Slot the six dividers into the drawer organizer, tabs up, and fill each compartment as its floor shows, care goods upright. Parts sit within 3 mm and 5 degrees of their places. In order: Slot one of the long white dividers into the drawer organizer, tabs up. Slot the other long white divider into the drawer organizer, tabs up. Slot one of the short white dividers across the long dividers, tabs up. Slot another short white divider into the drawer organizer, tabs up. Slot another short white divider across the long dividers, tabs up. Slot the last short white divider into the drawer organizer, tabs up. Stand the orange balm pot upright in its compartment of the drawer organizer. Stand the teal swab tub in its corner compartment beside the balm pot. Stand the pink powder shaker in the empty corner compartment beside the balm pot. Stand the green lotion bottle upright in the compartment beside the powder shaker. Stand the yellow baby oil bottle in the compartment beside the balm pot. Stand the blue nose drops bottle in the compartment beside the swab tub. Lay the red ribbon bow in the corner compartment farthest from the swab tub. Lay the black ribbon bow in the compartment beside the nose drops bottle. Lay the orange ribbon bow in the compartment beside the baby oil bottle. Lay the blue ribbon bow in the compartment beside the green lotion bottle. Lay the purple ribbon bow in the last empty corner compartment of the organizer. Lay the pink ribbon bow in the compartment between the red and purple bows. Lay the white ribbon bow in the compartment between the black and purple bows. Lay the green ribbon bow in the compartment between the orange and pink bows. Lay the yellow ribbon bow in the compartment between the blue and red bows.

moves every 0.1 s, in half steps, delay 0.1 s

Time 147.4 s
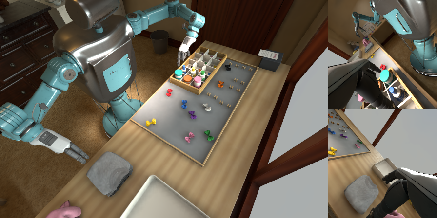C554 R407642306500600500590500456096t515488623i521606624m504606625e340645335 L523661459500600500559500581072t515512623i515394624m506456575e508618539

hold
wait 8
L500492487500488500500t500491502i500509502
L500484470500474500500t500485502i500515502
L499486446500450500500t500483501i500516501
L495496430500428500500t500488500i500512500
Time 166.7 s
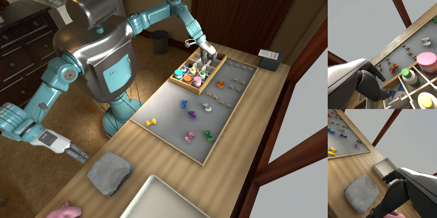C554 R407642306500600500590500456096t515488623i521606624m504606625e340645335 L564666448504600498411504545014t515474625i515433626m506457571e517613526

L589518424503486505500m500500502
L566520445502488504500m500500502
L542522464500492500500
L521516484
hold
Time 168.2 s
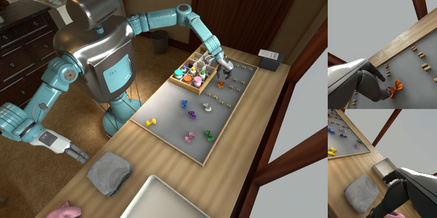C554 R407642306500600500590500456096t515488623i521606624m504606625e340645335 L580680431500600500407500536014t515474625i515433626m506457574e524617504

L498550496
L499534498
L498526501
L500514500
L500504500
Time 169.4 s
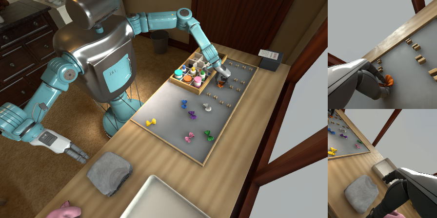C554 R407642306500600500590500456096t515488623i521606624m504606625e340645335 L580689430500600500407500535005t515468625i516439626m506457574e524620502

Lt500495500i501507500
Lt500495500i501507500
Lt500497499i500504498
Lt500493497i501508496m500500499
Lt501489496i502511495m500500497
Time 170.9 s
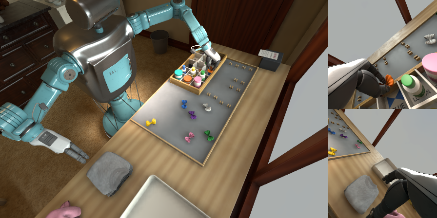C554 R407642306500600500590500456096t515488623i521606624m504606625e340645335 L561671451501600500413501550000t515464624i517445625m506456565e512614534

L438488567501516502500
L456502546501512502500m500499499
L476510524
L491508509
L497504504
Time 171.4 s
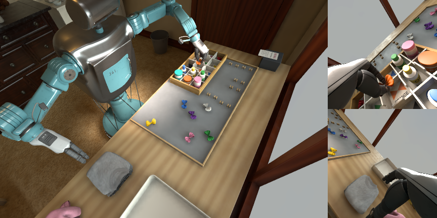C554 R407642306500600500590500456096t515488623i521606624m504606625e340645335 L549669463500600500419500559000t515464624i517445625m507456563e502617546

hold
hold
hold
L502518499
L504536500
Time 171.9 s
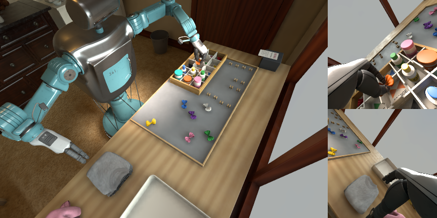C554 R407642306500600500590500456096t515488623i521606624m504606625e340645335 L549671464500600500419500559000t515464624i517445625m507455563e502617546

L503548501
L500546500
L500538500
L500528500
hold
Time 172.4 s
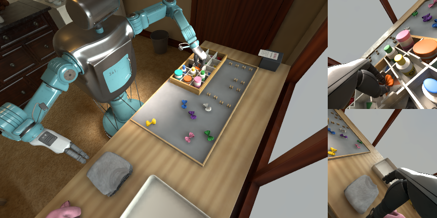C554 R407642306500600500590500456096t515488623i521606624m504606625e340645335 L549681464500600500419500559000t515464624i517445625m507455563e503618545

L500504500
Lt502489497m500499499
hold
hold
Lt501495498i501505498
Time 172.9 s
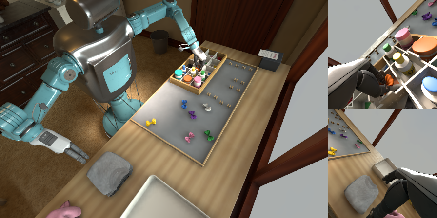C554 R407642306500600500590500456096t515488623i521606624m504606625e340645335 L549682464500600500419500559000t516463624i517445625m507454563e503618545

L500498500t499500500i500501500m500501501
L500496500t500501500i500499500
L500494500t500502500i500499500
L500490500t500502500i500498500
L500484500t500503500i500497500
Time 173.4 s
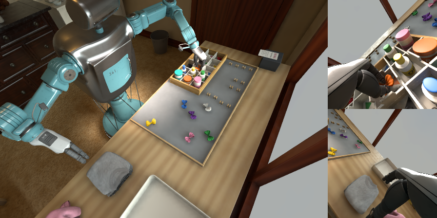C554 R407642306500600500590500456096t515488623i521606624m504606625e340645335 L549681464500600500419500559002t515466625i517443626m507455563e503618545

L500472500t500508500i499490500m500501503
L498456496t500507500m500500504
L492436481500498500500m500500504
L484426461501494502500i499498500m500500507
L471444427501488502500e548476445
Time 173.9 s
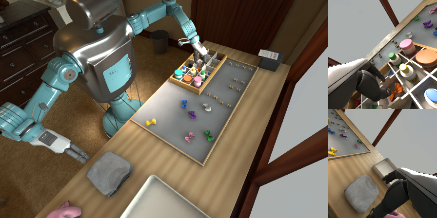C554 R407642306500600500590500456096t515488623i521606624m504606625e340645335 L548668460500600500418500557013t515473625i516433626m507456569e504616543

L457472398502482504500m500500505e568468414
L452490383502478504500e574466384
L451498381502478504500e567468370
L449500382501478502500
L449504382501478502500
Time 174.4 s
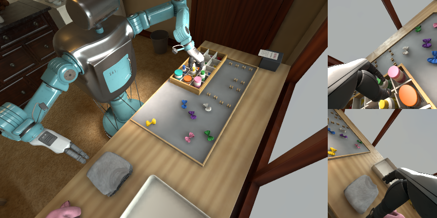C554 R407642306500600500590500456096t515488623i521606624m504606625e340645335 L536664431497600502409497541014t515473625i515433626m507456574e521608514

L450508380500480504500
L449510382500480504500e510490352
L453516389499480503500e496496360
L456520399501482502500e485504374
L468524426501488502500
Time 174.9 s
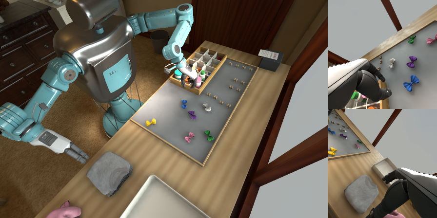C554 R407642306500600500590500456096t515488623i521606624m504606625e340645335 L523667401494600502403493523014t515473625i515433626m507456574e523607476

L479524457500494500500
L493518483
L497508495498500501500
hold
hold
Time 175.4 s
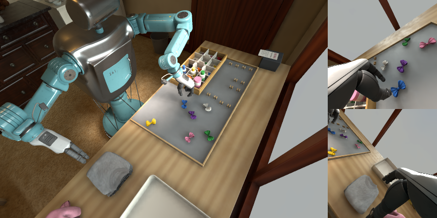C554 R407642306500600500590500456096t515488623i521606624m504606625e340645335 L520671396493600501402493520014t515473625i515433626m507456574e522610469

hold
L501514497500498500500
L499530494500496500500
L497550490500494500500
L496560488500492500500
L497558490e493528479
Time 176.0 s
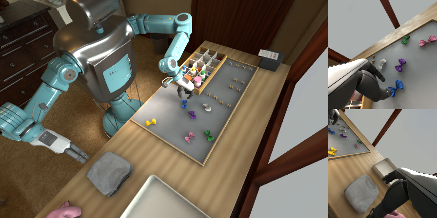C554 R407642306500600500590500456096t515488623i521606624m504606625e340645335 L520678394493600501402493517014t515473625i515433626m507456574e521615466

L497548495
L499536498
L500526500
L500514500
hold
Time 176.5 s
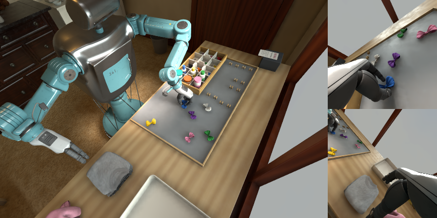C554 R407642306500600500590500456096t515488623i521606624m504606625e340645335 L520689393493600501401493516014t515473625i515433626m507456574e520619464

L498502501500498500500
hold
hold
Lt500494500i500506500
hold
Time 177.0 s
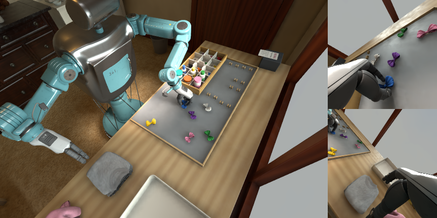C554 R407642306500600500590500456096t515488623i521606624m504606625e340645335 L520689393493600501401493515012t515472625i515433626m507456574e520619464

Li501507500
Lt500495500i501509499
Lt500495500i501509499
Lt500495500i501508499
Lt500499499i501503499
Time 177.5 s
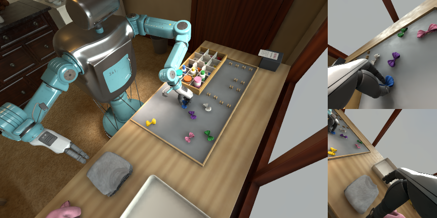C554 R407642306500600500590500456096t515488623i521606624m504606625e340645335 L520689393493600501401493515001t515465625i516441626m507456574e520619464

Lt500496498i501506498
Lt500492497i501509497m500500497
Lt501489497i502511496
L500490500t501492498i502509497m500500497
L499470498t501496499i501505498m500500497
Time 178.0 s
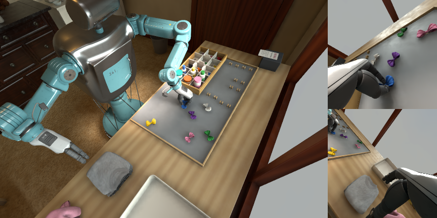C554 R407642306500600500590500456096t515488623i521606624m504606625e340645335 L519688393493600501401493515000t515463624i516444625m507456571e520619464

L503440501500502500500t500497499i500504499m500500497
L506414508m500500497e505448518
L522408529500506500500
L542424557500512500500
L559446582500518500500t501495499
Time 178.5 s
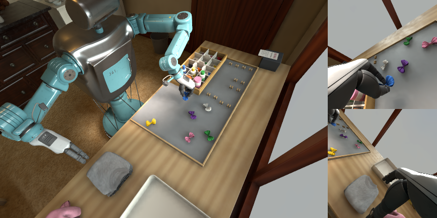C554 R407642306500600500590500456096t515488623i521606624m504606625e340645335 L524669399493600501402493520000t515464624i516444626m507456567e523609474

L567464591500522500500t501494498i501506498m500500499e515484626
L568474595500522500500t501493498i501507498m500500498e504490622
L568480595503522501500t501492498i501508497m500500497e495498623
L569486597503522501500i502509497e486508618
L569490597500522500500t501491497i502510496m500499498e477512614
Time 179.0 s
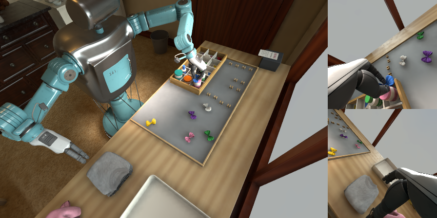C554 R407642306500600500590500456096t515488623i521606624m504606625e340645335 L542662424493600503408493539000t516464624i516444625m507456565e523607506

L569494597500522500500m500499498e471516604
L569502597500522500500t501490497e467518592
L568518593500520500500e468522576
L562536587502518499500e468520564
L546546566502514499500
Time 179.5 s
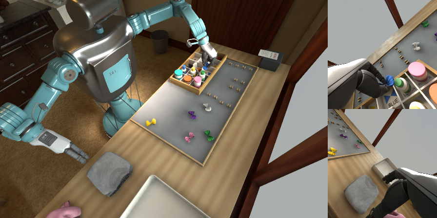C554 R407642306500600500590500456096t515488623i521606624m504606625e340645335 L559665449494600504417493555000t516463624i517444625m507455563e515612529

L526546536500510500500
L509536513
L502518504t501492498i501508498
Lt501495499i500505499
Lt501496499i500504499m500501502
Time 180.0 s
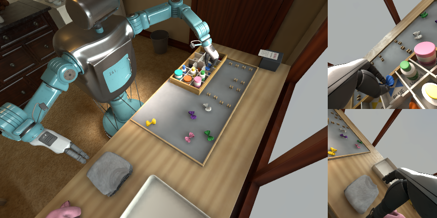C554 R407642306500600500590500456096t515488623i521606624m504606625e340645335 L563672454494600504419493559000t516463624i516444626m507455563e514614531

Lm500501503
Li501505498
Lm500500502
hold
hold
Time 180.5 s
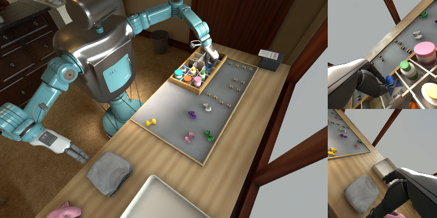C554 R407642306500600500590500456096t515488623i521606624m504606625e340645335 L563672453494600504419493559000t516464624i516443625m507456566e514614531

L503518501
L503536501
L501548502
L500548500
L500540500
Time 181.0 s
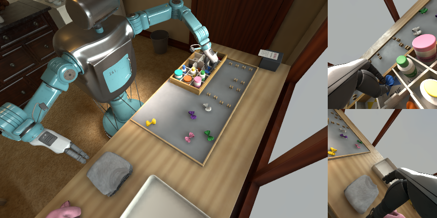C554 R407642306500600500590500456096t515488623i521606624m504606625e340645335 L563681454494600504419493559000t516464624i516443625m507456566e514617530

L500528500
L500514500
hold
Lt501494498
Lt501493498i501506498m500500499
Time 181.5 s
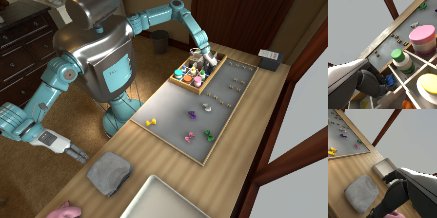C554 R407642306500600500590500456096t515488623i521606624m504606625e340645335 L563684454494600504419493559000t516464624i516444625m507456566e514618530

Lt501492498i501507498m500500498
Lt500496499i500504499m500500499
L500500500t500501500i500499500m500500501
L500498500
L502496499t500502500i500498500
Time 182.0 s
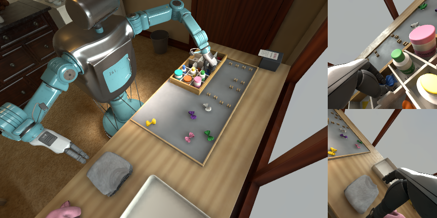C554 R407642306500600500590500456096t515488623i521606624m504606625e340645335 L563684454494600504419493559001t516466625i516444625m507456566e514618530

L502492499t500502500i500497500
L502488499t500502500i499496500
L500482500t500507500i499489500m500500502
L500474500t500506500i499487500
L500458500i499487500
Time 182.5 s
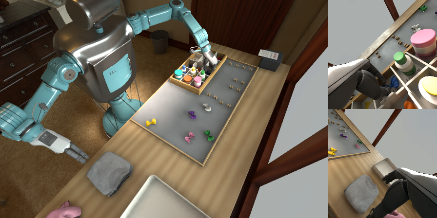C554 R407642306500600500590500456096t515488623i521606624m504606625e340645335 L563680454494600504419493559011t516472625i516435625m507456568e514617531

L500438500i499495501m499500502
L500424500i500501501m499501505
L500420500i500504500e497474504
L500432500
L500450500m500500502
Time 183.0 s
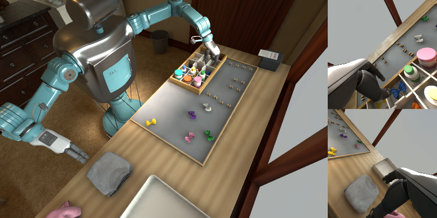C554 R407642306500600500590500456096t515488623i521606624m504606625e340645335 L563662454494600504419493559014t516473625i515432625m506457573e513612532

L500470500
hold
hold
hold
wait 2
B503492500
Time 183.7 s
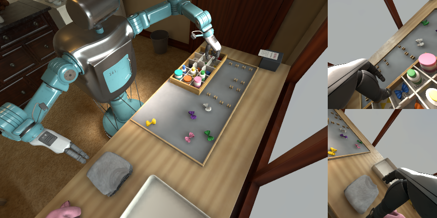C554 R407642306500600500590500456096t515488623i521606624m504606625e340645335 L563658454494600504419493559013t516473625i515433625m506457574e513611531

B508478500
B513464499
B516454499
B518449499
B518450499
